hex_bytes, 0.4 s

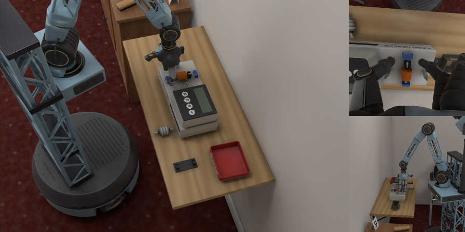R 14 1300 1057, 1 100 0, -29 0 96, 62, tips 0 -44 176, 30 125 157, 0 41 178, -30 125 157. Camera 2230, 3 84 54, 100 -3 0

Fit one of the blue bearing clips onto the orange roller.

80F80E88D800800800A198008397FF8007E58118007BE8008007F2811
